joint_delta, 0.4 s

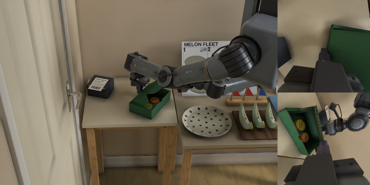R joints 3 2 -63 101 63 -31 -98, 468 36 164, 92 7 -38, 38 3 92, 2. L joints 51 0 -32 37 -63 -57 -1, 620 56 61, 10 -13 -99, -99 -9 -9, 0. Torso joints 470. Base. Camera -411 1426 1289, 49 -65 -59, -80 -60 0

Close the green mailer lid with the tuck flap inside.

R505521463389491730630498 L500500500500498499501500 B500500500
